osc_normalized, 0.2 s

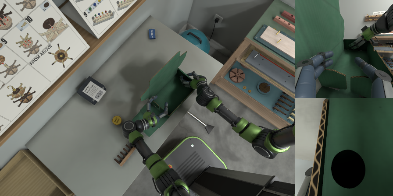R 533 -258 33, 76 7 -65, -9 100 -1, 3, tips 0 -13 142, 12 8 143, -12 7 146. L 508 -38 81, 34 -93 -11, -93 -33 -14, 51, tips 0 35 146, 12 -34 146, -12 -34 147. Base. Camera 328 210 1159, 22 -18 -96, -66 -75 -1

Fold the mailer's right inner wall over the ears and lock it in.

[-0.005, 0.007, -0.016, -0.014, -0.037, -0.037, 1.00, 0.000, 0.000, 0.000, 0.000, 0.008, 0.008, 0.000, -0.007, -0.001, -0.002, 0.001, 0.001, 0.000, 0.000, 0.000, 0.14, 0.000, 0.000, 0.000, 0.000, 0.000, 0.000, 0.000, 0.000, 0.000, 0.000, 0.000, 0.000]
